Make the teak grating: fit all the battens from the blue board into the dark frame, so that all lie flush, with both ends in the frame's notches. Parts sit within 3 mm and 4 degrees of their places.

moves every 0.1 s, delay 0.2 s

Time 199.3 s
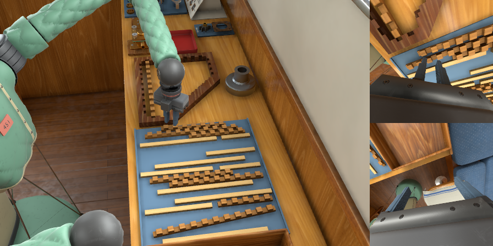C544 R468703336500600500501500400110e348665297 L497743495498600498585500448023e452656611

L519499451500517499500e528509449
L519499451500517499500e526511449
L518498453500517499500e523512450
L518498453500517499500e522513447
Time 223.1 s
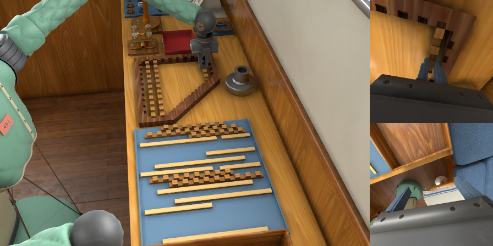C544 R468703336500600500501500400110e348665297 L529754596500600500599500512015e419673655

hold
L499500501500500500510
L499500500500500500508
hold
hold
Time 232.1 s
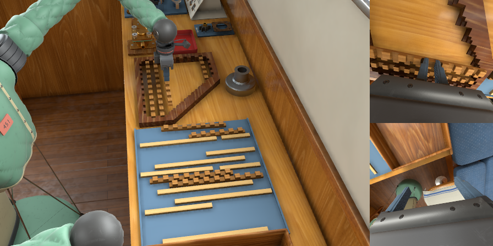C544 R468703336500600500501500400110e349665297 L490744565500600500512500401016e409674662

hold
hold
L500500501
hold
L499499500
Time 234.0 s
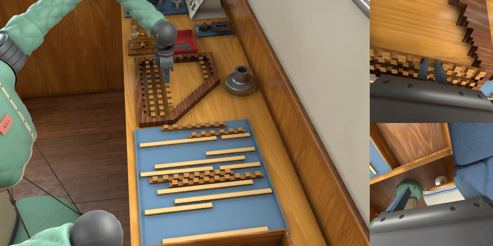C544 R468703336500600500501500400110e349665297 L490747565500600499512499401016e410676662

L499503500e504499498
L499502501e503497498
L498500502e502500499
L498500504e502501499
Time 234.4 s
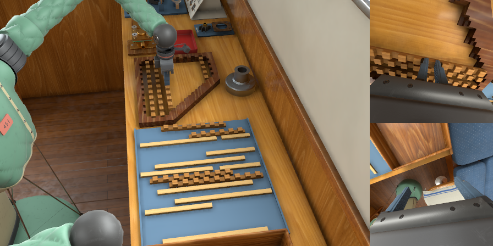C544 R468703336500600500501500400110e348665297 L490749565500600499512499401016e410676662

L499501504
L499502502
L499505501501500500500
L500507501
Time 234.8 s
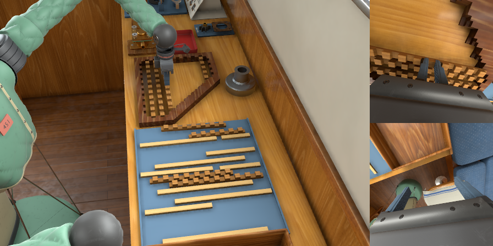C544 R468703336500600500501500400110e348665297 L490750566500600499512499401016e410676662

L500508500
L499507500
L499504501
hold
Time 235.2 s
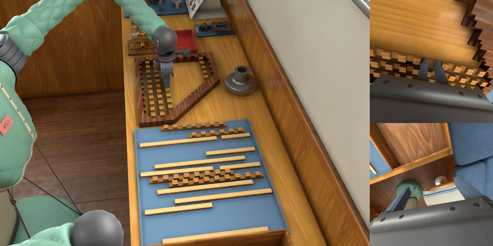C544 R468703336500600500501500400110e349665297 L490754566500600500512500401016e411677662

hold
L499500501500500500510
L499500501500500500507
hold
hold
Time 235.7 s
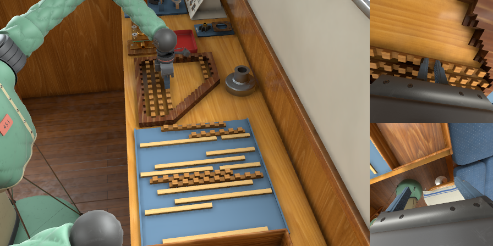C544 R468703336500600500501500400110e349665297 L490754566500600500512500401026e411677662

L499495500
L499487500
L502480495
L506477485
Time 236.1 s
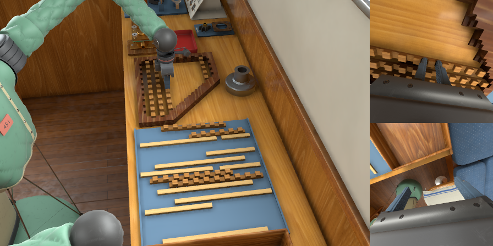C544 R468703336500600500501500400110e348665297 L490752565500600500512500401023e410677662

L513480472500501500500e529485479
L519486461e539482470
L522492454500501500500e545485464
L522496452e545490462
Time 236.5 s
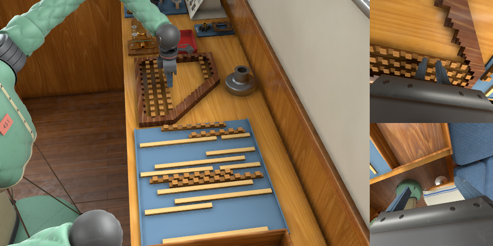C544 R468703336500600500501500400110e348665297 L497744551500600500511500401023e420670654

L522498451500501499500e544493460
L523498451e543495458
L523499452499501500500e541497457
L521500454499501500500e537497457
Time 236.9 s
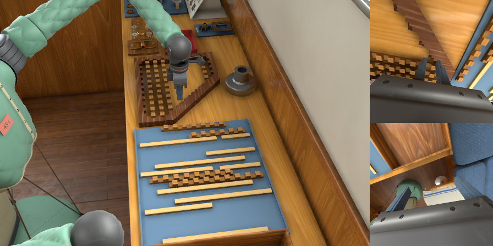C544 R468703336500600500501500400110e349665297 L505743531500600500510500400023e438666636

L520501457500501499500
L517502463500501499500
L512505473
L507507485
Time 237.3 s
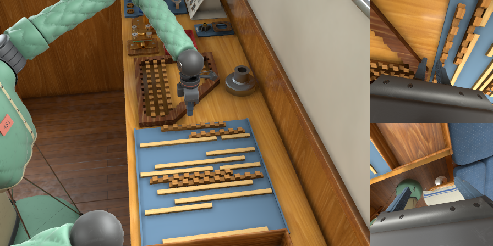C544 R468703336500600500501500400110e348665297 L514745510500600500508500400023e451665619

L503506494
L500503499
hold
hold
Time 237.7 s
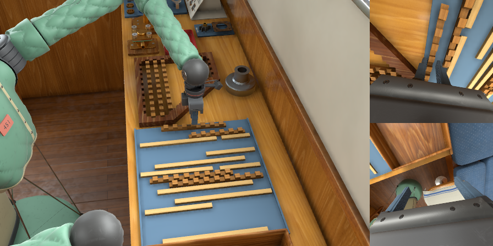C544 R468702336500600500501500400110e348665297 L516747507500600500508500400023e454667615

hold
hold
hold
L499498502
hold
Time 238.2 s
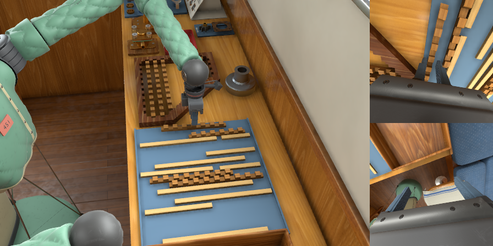C544 R468703336500600500501500400110e348665297 L516747507500600500508500400023e454667615

L498498501
hold
hold
L499505501
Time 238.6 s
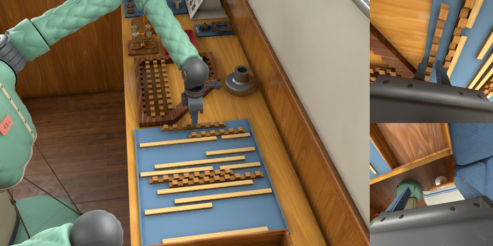C544 R468703336500600500501500400110e348665297 L515747507500600500508500400023e454667615

L499511501e506506494
L499514501
L499513501
L499511501
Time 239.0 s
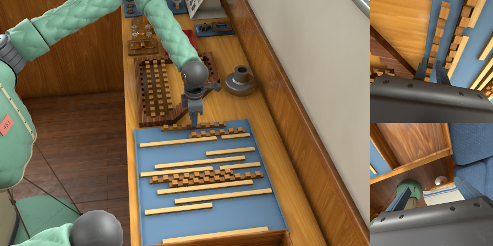C544 R468703336500600500501500400110e348665297 L516750507500600500508500400023e454668615

L499507501
hold
hold
L499498501500500500477
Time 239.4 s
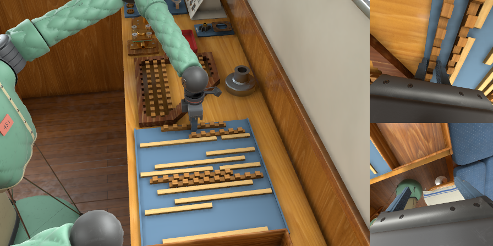C544 R468703336500600500501500400110e348665297 L516755507500600500508500400023e455670615

hold
hold
hold
L499497500
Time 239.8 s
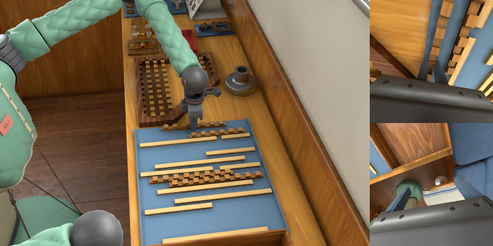C544 R468703336500600500501500400110e348665297 L516755507500600500508500400015e455670615

L499491500
L499483502
L498474508500499500500e496491502
L497471516500497500500e492489507
L498476525500492500500e488492513
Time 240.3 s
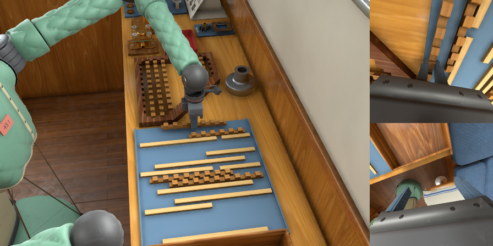C544 R468703336500600500501500400110e348665297 L515749508500600500509500400015e453667616

L497486531500487500500e487497516
L497492531500483500500e488500516
L498494527500482500500e490499513
L497497526500482500500e490500512
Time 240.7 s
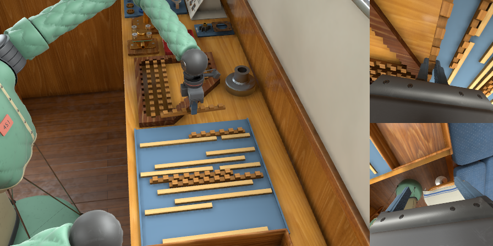C544 R468703336500600500501500400110e348665297 L515742519500600500523500403015e446664625

L497498526500481500500e490501512
L497497526500481500500e491502511
L497497527500481500500e490500511
L497499527500482500500
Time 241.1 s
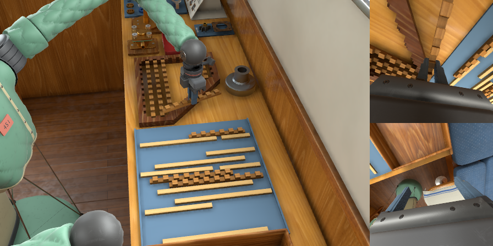C544 R468703336500600500501500400110e348665297 L515741530500600500550500413015e440663632

L498499527500481500500
L498498526500481500500
L497499527500482500500
L497499527500481500500e490501510
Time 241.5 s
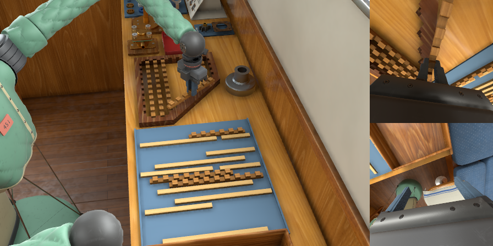C544 R468703336500600500501500400110e348665297 L514741541500600500573500431015e434664639

L497499526500481500500e490500509
L497498526500481500500e490501509
L497499527500482500500e490502509
L497499527500481500500
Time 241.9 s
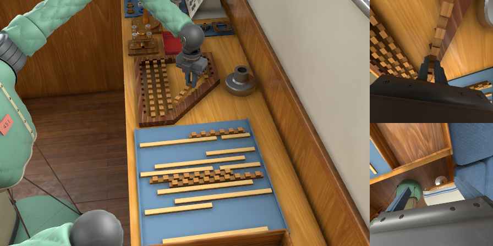C544 R468703336500600500501500400110e348665297 L514741554500600500591500458015e428664645

L497499527500481500500
L497499526500481500500
L498499527500481500500
L497500529501482500500e491503507
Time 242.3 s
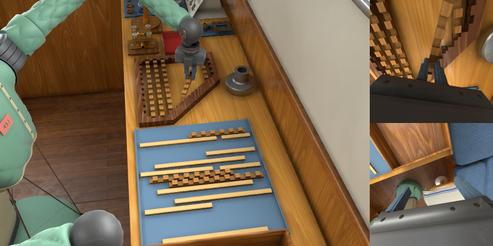C544 R468703336500600500501500400110e348665297 L514741564500600500598500482015e421665651

L497501531501484500500e489502508
L497502533500489500500e488504509
L497504533500494500500
L497508524
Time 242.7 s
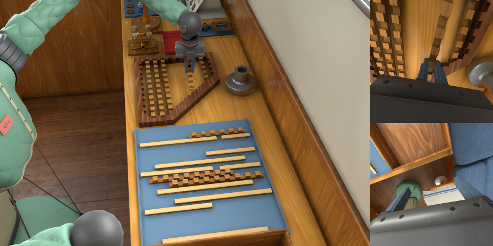C544 R468703336500600500501500400110e348665297 L513742577500600500600500508015e415666656

L498510511
L499506504
hold
hold
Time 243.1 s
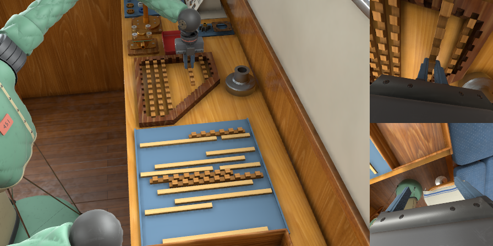C544 R468703336500600500501500400110e348665297 L513746586500600500599500512015e412669659

hold
hold
hold
hold
hold
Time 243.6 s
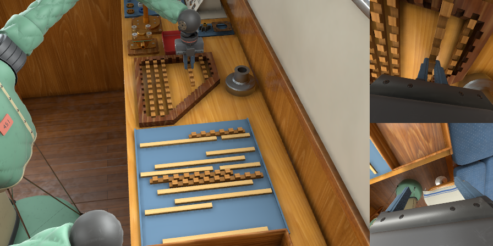C544 R468703336500600500501500400110e348665297 L513746586500600500599500512015e412669659

hold
L499502500499500500500
L499506499
L499508499499500500500
L499507499499500499500
L499505500499500499500
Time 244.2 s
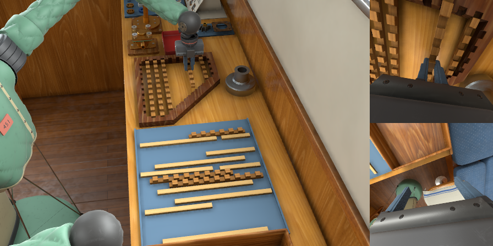C544 R468703336500600500501500400110e348665297 L513749585500600499599500512015e412671659

L499504501
L499503501
L499502501
L499501502
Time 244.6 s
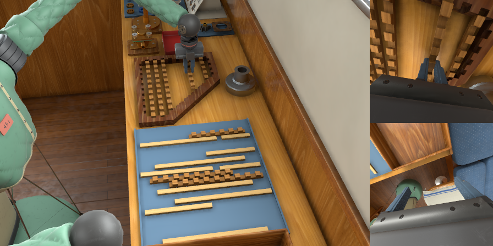C544 R468703336500600500501500400110e348665297 L513751585500600498599500512015e412672660

L499501504
L499501504
L499502503501500500500
L499504501
